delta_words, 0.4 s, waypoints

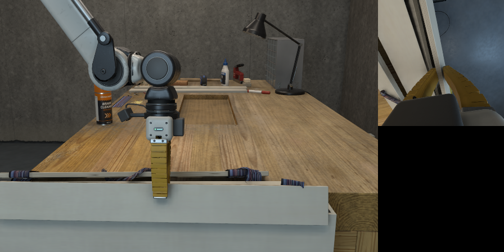R -59 342 769, -1 99 -13, -5 -13 -99, 9. Camera 478, 0 24 97, 100 0 0

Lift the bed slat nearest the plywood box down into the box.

R right 4 up 32 away 12 tipaway 1 ccw 1 tipright 1 close 5
